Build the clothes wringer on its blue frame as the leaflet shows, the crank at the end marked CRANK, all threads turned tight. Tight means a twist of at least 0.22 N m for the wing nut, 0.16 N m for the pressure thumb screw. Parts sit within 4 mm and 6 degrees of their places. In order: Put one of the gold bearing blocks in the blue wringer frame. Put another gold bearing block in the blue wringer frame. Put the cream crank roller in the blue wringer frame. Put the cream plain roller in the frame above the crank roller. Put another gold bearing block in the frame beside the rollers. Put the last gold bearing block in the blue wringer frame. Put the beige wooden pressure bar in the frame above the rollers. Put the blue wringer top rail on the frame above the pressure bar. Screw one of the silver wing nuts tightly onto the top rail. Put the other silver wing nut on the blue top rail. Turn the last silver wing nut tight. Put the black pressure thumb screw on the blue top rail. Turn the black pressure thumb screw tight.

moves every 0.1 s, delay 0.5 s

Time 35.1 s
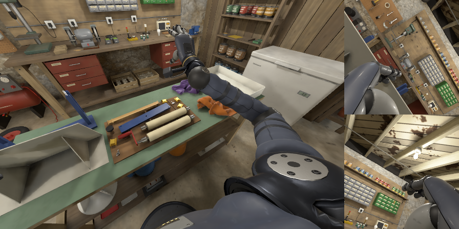C546 R500541388455537581508411545096t515488623i521606624m504606625r487607622l472604602e592581324 L385575275536483592593503464096t515512623i521394624m504394625r487393622l472396602e439630177 E474546

R514515501481508518500e507487499
R514514501483509516500e506489499
R513512500485509514500e505490499
R513511499487509512500e504490499
R512510499488509510500e502492500
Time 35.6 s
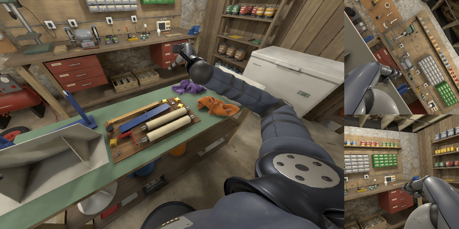C546 R505552390441548565545452575096t515488623i521606624m504606625r487607622l472604602e595573325 L385575275536483592593503464096t515512623i521394624m504394625r487393622l472396602e439630177 E474546

R510508499490508509500e502493500
R509507499493506507500e504495498
R507505499495505505500e502496499
R504503499496503503500
R502502500498502501500
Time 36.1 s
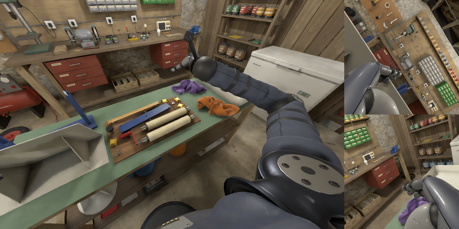C546 R513558390439550562566487574096t515488623i521606624m504606625r487607622l472604602e598567324 L385575275536483592593503464096t515512623i521394624m504394625r487393622l472396602e439630177 E474546

R501501500
R500500500500500500500
hold
hold
hold
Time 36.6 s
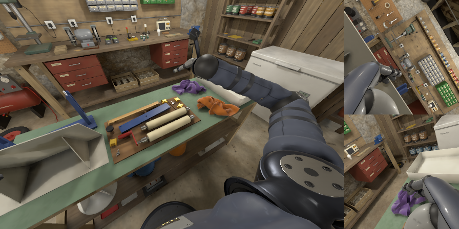C546 R516561389440550563572500569096t515488623i521606624m504606625r487607622l472604602e599566324 L385575275536483592593503464096t515512623i521394624m504394625r487393622l472396602e439630177 E474546

Re496511501
Re491522502
Re487528502
R500500500e484529502
Re482532501
Re477533501
Re475534500
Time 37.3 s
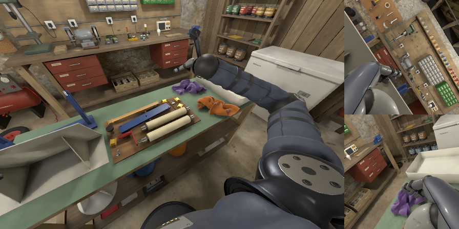C546 R516561389440550563572500569096t515488623i521606624m504606625r487607622l472604602e597570324 L385575275536483592593503464096t515512623i521394624m504394625r487393622l472396602e439630177 E474546

Re471534499
Re468533497
Re465531496
Re462529495
Re459527495
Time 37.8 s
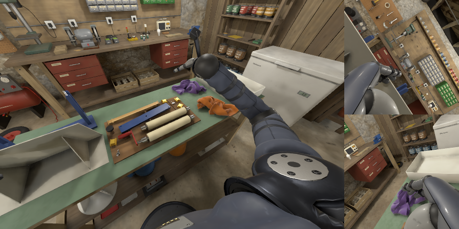C546 R516561389440550562572500569096t515488623i521606624m504606625r487607622l472604602e587587325 L385575275536483592593503464096t515512623i521394624m504394625r487393622l472396602e439630177 E474546

Re457524493
Re455521492
Re454517491
Re459513491
hold
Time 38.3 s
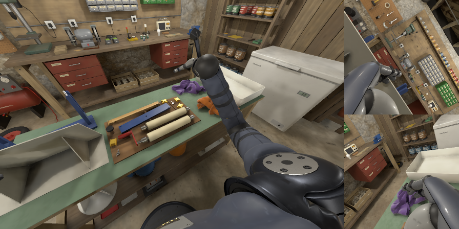C546 R516561389440550562572500569096t515488623i521606624m504606625r487607622l472604602e568604323 L385575275536483592593503464096t515512623i521394624m504394625r487393622l472396602e439630177 E474546

R500500500
hold
hold
hold
B500500502
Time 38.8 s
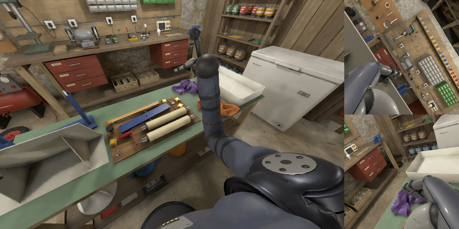C546 R516561389440550562572500569096t515488623i521606624m504606625r487607622l472604602e548612319 L385575275536483592593503464096t515512623i521394624m504394625r487393622l472396602e439630177 E474546

B500500511
B500500523
R498500500 L499500499 B500500537
B500500548
B500500558
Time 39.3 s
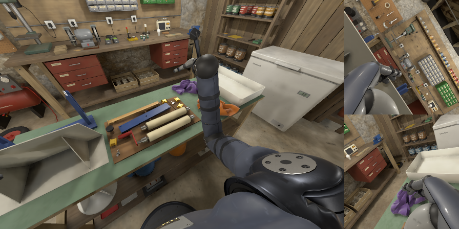C546 R516561389440550563572500569096t515488623i521606624m504606625r487607622l472604602e548612319 L385575275536483592593503464096t515512623i521394624m504394625r487393622l472396602e439630177 E474546

R499499499 L500500499 B500500565
B500500571
R499500500 L500500499 B500500575
R499500500 B500500577
B500500576
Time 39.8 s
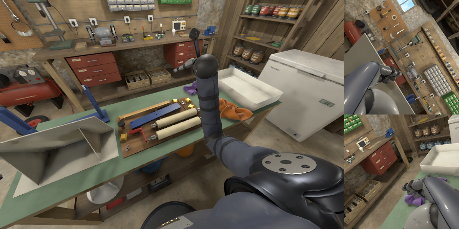C546 R516561389440550563572500569096t515488623i521606624m504606625r487607622l472604602e548612318 L385575275536483592593503464096t515512623i521394624m504394625r487393622l472396602e439630177 E474546

B500500573
B500500567
B500500560
R501500500 B500500550
B500500540
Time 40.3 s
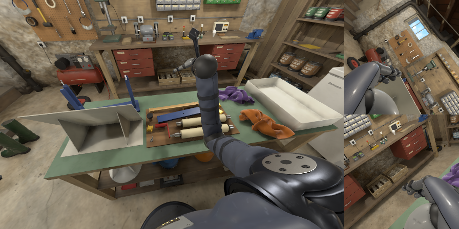C546 R515561389440550563572500569096t515488623i521606624m504606625r487607622l472604602e547612319 L385575274536483592593503464096t515512623i521394624m504394625r487393622l472396602e439630176 E474546

R502500500 B500500528
L501499501 B500500515
R503500500 L501499502
R502500500 B500500501
B500500502
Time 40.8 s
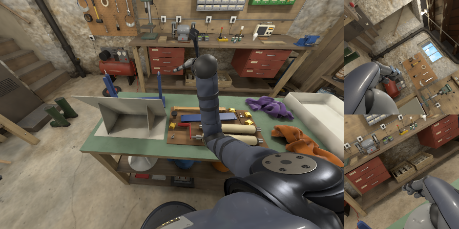C546 R515561389440550563572500569096t515488623i521606624m504606625r487607622l472604602e548612319 L385575274536483592593503464096t515512623i521394624m504394625r487393622l472396602e439630176 E474546

B500500504
B500500506
B500500508
B500500509
B500500510
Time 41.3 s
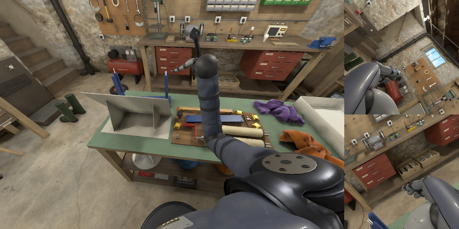C546 R516561389440550563572500569096t515488623i521606624m504606625r487607622l472604602e548612318 L385574275536483592593503464096t515512623i521394624m504394625r487393622l472396602e439630177 E474546

B500500511
B500500513
B500500514
B500500515
B500500515
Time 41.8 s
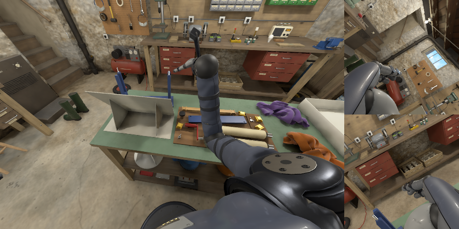C546 R516561389440550563572500569096t515488623i521606624m504606625r487607622l472604602e548612319 L385575275536483592593503464096t515512623i521394624m504394625r487393622l472396602e439630177 E474546

B500500516
B500500517
B500500517
B500500517
B500500518
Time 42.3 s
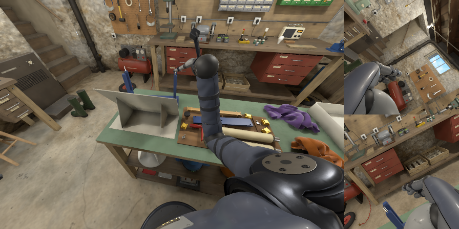C546 R516561389440550563572500569096t515488623i521606624m504606625r487607622l472604602e548612319 L385575275536483592593503464096t515512623i521394624m504394625r487393622l472396602e439630177 E474546

B500500518
B500500518
B500500517
B500500517
B500500516
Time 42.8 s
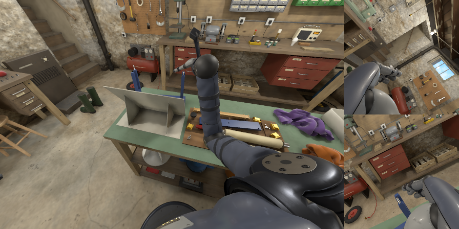C546 R516561389440550563572500569096t515488623i521606624m504606625r487607622l472604602e548612319 L385575275536483592593503464096t515512623i521394624m504394625r487393622l472396602e439630177 E474546

B500500516
B500500515
B500500515
B500500514
B500500512
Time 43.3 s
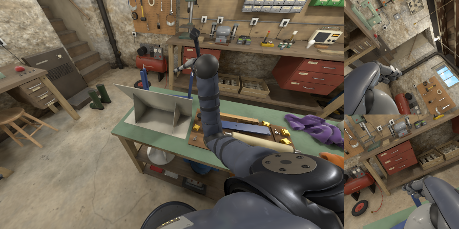C546 R516561389440550563572500569096t515488623i521606624m504606625r487607622l472604602e548612319 L385575275536483592593503464096t515512623i521394624m504394625r487393622l472396602e439630177 E474546

B500500511
B500500510
B500500509
B500500507
B500500506
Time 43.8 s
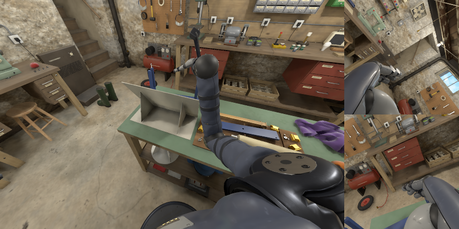C546 R516561389440550563572500569096t515488623i521606624m504606625r487607622l472604602e548612319 L385575275536483592593503464096t515512623i521394624m504394625r487393622l472396602e439630177 E474546

B500500504
B500500502
hold
hold
hold
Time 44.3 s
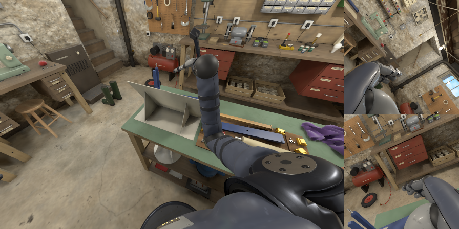C546 R516561389440550563572500569096t515488623i521606624m504606625r487607622l472604602e548612319 L385575275536483592593503464096t515512623i521394624m504394625r487393622l472396602e439630177 E474546

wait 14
R493492493499502499500
R485484486499504499500
R479477480498505499500
R477475478498505498500
R481478482498505498500e458482506
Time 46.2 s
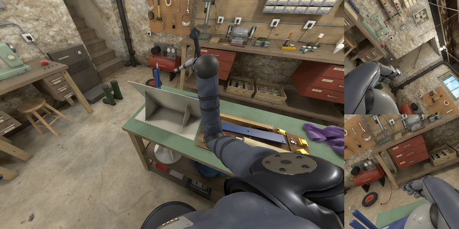C546 R516561389440550563572500569096t515488623i521606624m504606625r487607622l472604602e548612319 L385575275536483592593503464096t515512623i521394624m504394625r487393622l472396602e439630177 E474546

R486485487498504499500e447490493
R491493493e464496491
Re487499496
hold
hold
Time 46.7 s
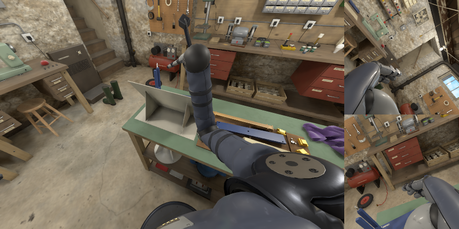C546 R507551381447553566578499563096t515488623i521606624m504606625r487607622l472604602e533602325 L385575275536483592593503464096t515512623i521394624m504394625r487393622l472396602e439630177 E474546

hold
hold
hold
R500500499
hold
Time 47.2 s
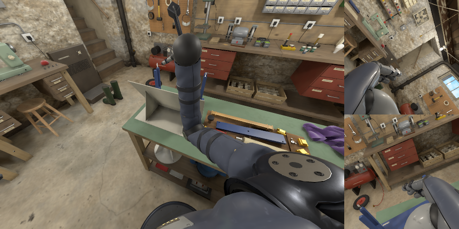C546 R504548378449554566579500561096t515488623i521606624m504606625r487607622l472604602e524601322 L385574275536483592593503464096t515512623i521394624m504394625r487393622l472396602e439630177 E474546

hold
hold
hold
hold
hold
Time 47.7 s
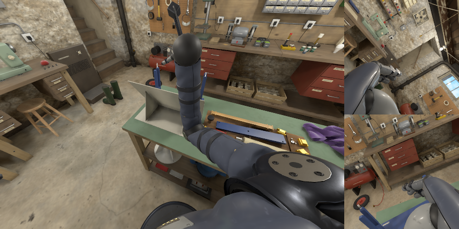C546 R504548378449554566579500561096t515488623i521606624m504606625r487607622l472604602e524601322 L385574275536483592593503464096t515512623i521394624m504394625r487393622l472396602e439630177 E474546

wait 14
R500499500 L500499500
R500495500e500495500 L500495500e500495500
R500489500e500489500 L500489500e500489500
R500484500e500484499 L500484500e501483500
R500480499e500480500 L500479500e500480500
R501475499e499475502 L501476499e498477499
R501473498e499475502 L501475498e497478499
R500474498e499476502 L500476498e497479500
R500477498e499478501 L500478498e499479499
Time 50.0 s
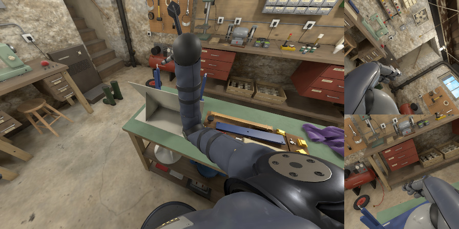C546 R504548378449554566579500561096t515488623i521606624m504606625r487607622l472604602e524600322 L385574275536482592593503464096t515512623i521394624m504394625r487393622l472396602e439629177 E474546

R500479497e500481499 L500480497e501479499
R500480499e500481499 L500480499e502480500
R500480501e500480500 L500479501e501480501
R500480501e500479500 L501479502e500480501
R500480500e500480500 L500480500e501480500
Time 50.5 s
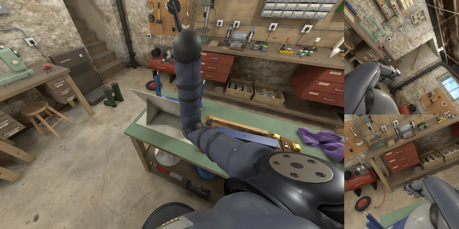C546 R504546378449554566579500561096t515488623i521606624m504606625r487607622l472604602e523598323 L385573275536483592593503464096t515512623i521394624m504394625r487393622l472396602e437628176 E474546

R500479499e500480500 L500480499e500479500
R500479499e500479500 L500479499e500479500
R500479500e500479500 L500479500e500479500
R500479501e500479500 L500479500e500479500
R500479500e500479500 L500479500e500479500
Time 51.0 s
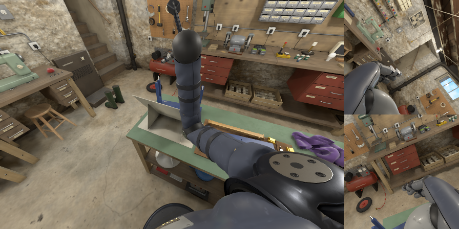C546 R504546378449554566579500561096t515488623i521606624m504606625r487607622l472604602e523598323 L385573275536483592593503464096t515512623i521394624m504394625r487393622l472396602e438629177 E474546

R500480500e501480500 L500480500e501479500
R500480500e501480500 L500480500e501479500
R501480500e500480499 L501480500e501479500
R501482500e501482498 L501482500e503479499
R500488500e502487497 L500487500e504482499
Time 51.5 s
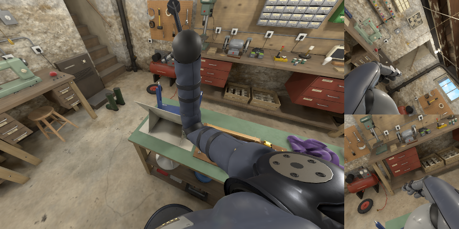C546 R504546378449554566579500561096t515488623i521606624m504606625r487607622l472604602e523598323 L385573275536483592593503464096t515512623i521394624m504394625r487393622l472396602e438629177 E474546

R500494500e501493498 L500493500e502490500
R500498500 L500498500
hold
hold
hold
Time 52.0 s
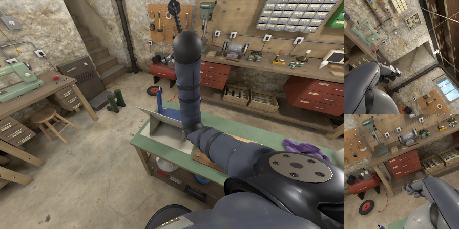C546 R504548378449554566579500561096t515488623i521606624m504606625r487607622l472604602e524600322 L385574275536483592593503464096t515512623i521394624m504394625r487393622l472396602e439629177 E474546

hold
B500500503
B500500511
B500500524
R498499499 L499500499 B500500537
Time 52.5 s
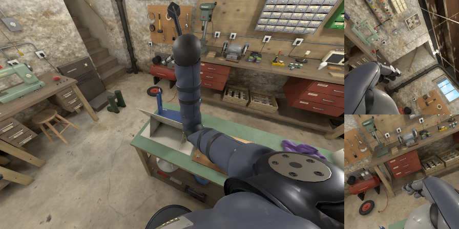C546 R504548378449554566579500561096t515488623i521606624m504606625r487607622l472604602e524601322 L385574275536483592593503464096t515512623i521394624m504394625r487393622l472396602e439630177 E474546

L498500498 B500500548
B500500557
R499500499 B500500565
R499500500 L500500499 B500500571
B500500575
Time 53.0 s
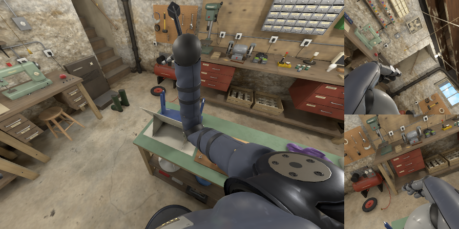C546 R504548378448554566579500561096t515488623i521606624m504606625r487607622l472604602e523601322 L385574275536483592593503464096t515512623i521394624m504394625r487393622l472396602e439630176 E474546

B500500577
B500500576
B500500574
B500500569
B500500563
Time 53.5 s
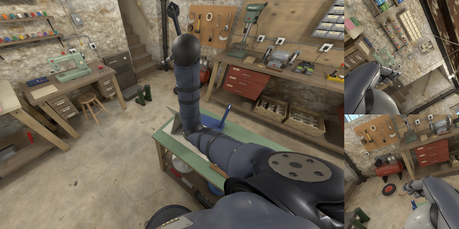C546 R504548378448554566579500561096t515488623i521606624m504606625r487607622l472604602e523601322 L384574274536483592593503464096t515512623i521394624m504394625r487393622l472396602e439630176 E474546

B500500554
B500500544
R502500500 B500500533
L501499501 B500500521
hold
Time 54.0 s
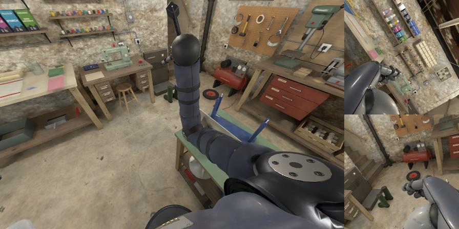C546 R504548378449554566579500561096t515488623i521606624m504606625r487607622l472604602e523601322 L384575274536483592593503464096t515512623i521394624m504394625r487393622l472396602e439630176 E474546

R503500501 L502499502
hold
R501500500
hold
hold
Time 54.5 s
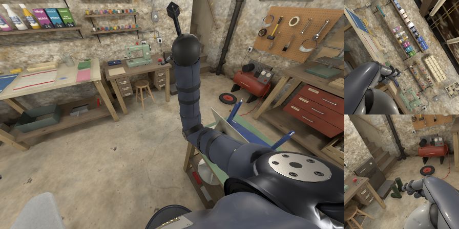C546 R504548378449554566579500561096t515488623i521606624m504606625r487607622l472604602e524601322 L384574275536483592593503464096t515512623i521394624m504394625r487393622l472396602e439630177 E474546

hold
hold
hold
E506501
E523502
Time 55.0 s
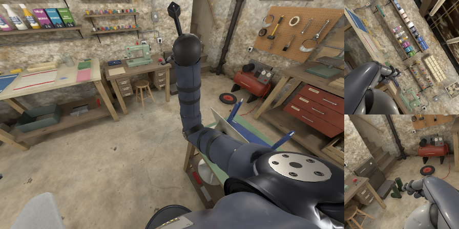C546 R504548378449554566579500561096t515488623i521606624m504606625r487607622l472604602e524601322 L385574275536483592593503464096t515512623i521394624m504394625r487393622l472396602e439630177 E474546

E550503
E581505
E610507
E634508
E651509
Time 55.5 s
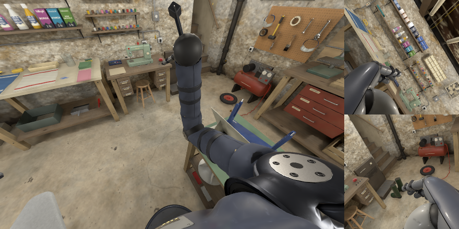C546 R508548378450554568581500559096t515488623i521606624m504606625r487607622l472604602e526601322 L386574278538483591592503461096t515512623i521394624m504394625r487393622l472396602e437630179 E476546

E661510
E663510
E657510
E643509
E622508
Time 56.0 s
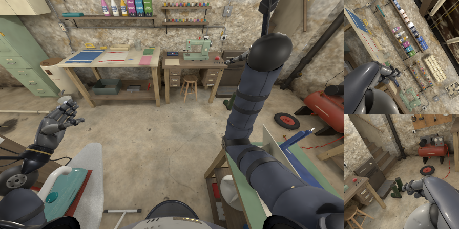C548 R589547349496554584600500505096t515488623i521606624m504606625r487607622l472604602e573600293 L432574334582483554556503417096t515512623i521394624m504394625r487393622l472396602e420629223 E509548

E595506
E562504
hold
hold
hold
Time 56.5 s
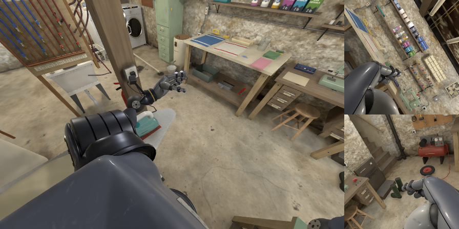C551 R648546248559554560571500430096t515488623i521606624m504606625r487607622l472604602e595599221 L530572352596483477477503403096t515512623i521394624m504394625r487393622l472396602e440628285 E556551

hold
hold
hold
hold
E494499
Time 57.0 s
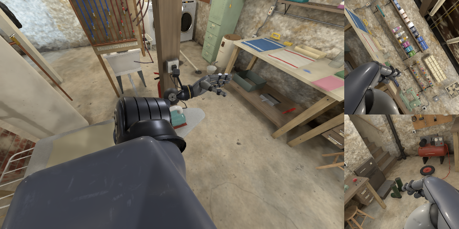C552 R648546216570554546555500416096t515488623i521606624m504606625r487607622l472604602e591599201 L555572343589483457457503410096t515512623i521394624m504394625r487393622l472396602e453628297 E569552

E477498
E450497
E419495
E390493
E366492
E349491
E339490
E337490
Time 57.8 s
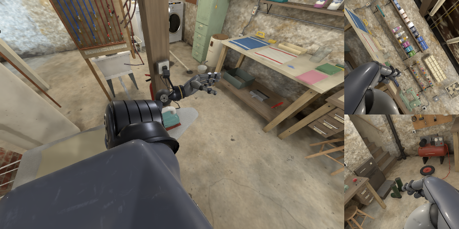C551 R649546242561554558568500427096t515488623i521606624m504606625r487607622l472604602e595599217 L535572351595483473473503404096t515512623i521394624m504394625r487393622l472396602e442628288 E559551

E343490
E357491
E378493
E406494
E438496
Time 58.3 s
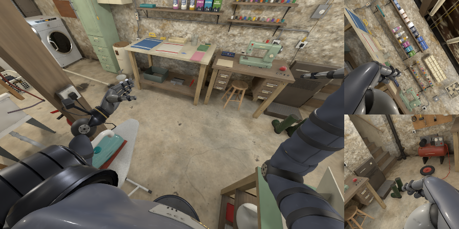C548 R597547343502554584600500498096t515488623i521606624m504606625r487607622l472604602e577600288 L439573338586483549550503413096t515512623i521394624m504394625r487393622l472396602e419629228 E513548

hold
hold
hold
hold
hold
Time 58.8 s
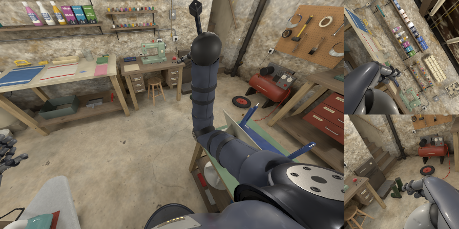C546 R511548378452554569582500557096t515488623i521606624m504606625r487607622l472604602e528601321 L387574280540483590591503460096t515512623i521394624m504394625r487393622l472396602e436630180 E477546

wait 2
B502500500
B507500500
B515500500
B523500500
B530500500
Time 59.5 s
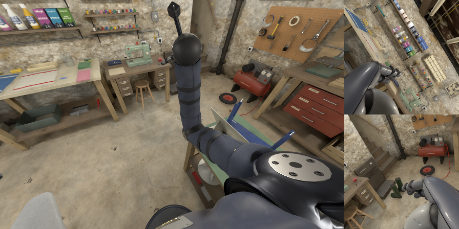C546 R504548378449554566579500561096t515488623i521606624m504606625r487607622l472604602e524601322 L385574275536483592593503464096t515512623i521394624m504394625r487393622l472396602e439630177 E474546

B538500500
B545500500
B550500500
B555500500
B561500500
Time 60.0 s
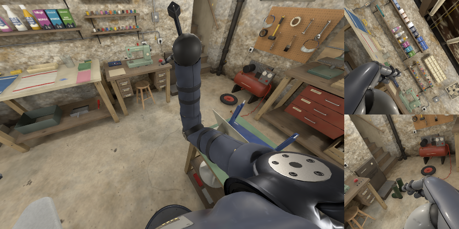C546 R504548378448554566579500561096t515488623i521606624m504606625r487607622l472604602e523601323 L385574275536483592593503464096t515512623i521394624m504394625r487393622l472396602e439630177 E474546

B565500500
B568500500
B570500500
B571500500
B571500500
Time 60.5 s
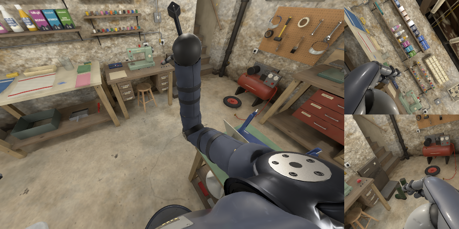C546 R504548378448554566579500561096t515488623i521606624m504606625r487607622l472604602e523601323 L385574275536483592593503464096t515512623i521394624m504394625r487393622l472396602e438630177 E474546

B571500499
B570500499
B567500500
B564500500
B560500500
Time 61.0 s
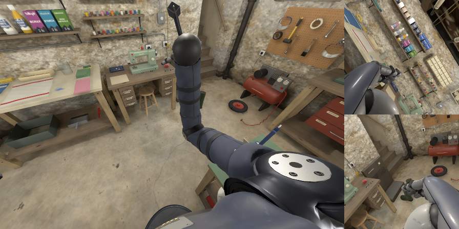C546 R504548378449554566579500561096t515488623i521606624m504606625r487607622l472604602e524601322 L385574275536483592593503464096t515512623i521394624m504394625r487393622l472396602e439630177 E474546

B556500500
B550500500
B544500500
B537500500
B530500500
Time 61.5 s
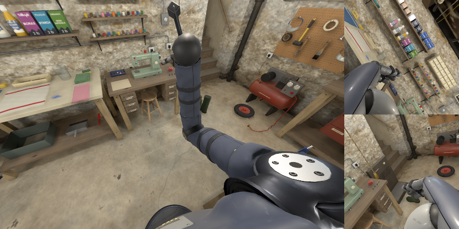C546 R504548378449554566579500561096t515488623i521606624m504606625r487607622l472604602e524601322 L385574275536483592593503464096t515512623i521394624m504394625r487393622l472396602e439630176 E474546

B522500500
B514500500
B507500500
hold
hold
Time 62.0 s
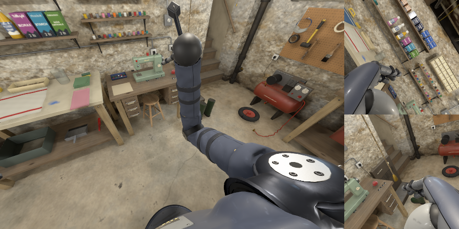C546 R504548378449555566579500561096t515488623i521606624m504606625r487607622l472604602e524601321 L385574275536483592593503464096t515512623i521394624m504394625r487393622l472396602e439630176 E474546

hold
hold
hold
R500501501 L500501500
R500504500e500504500 L500504500e500504500
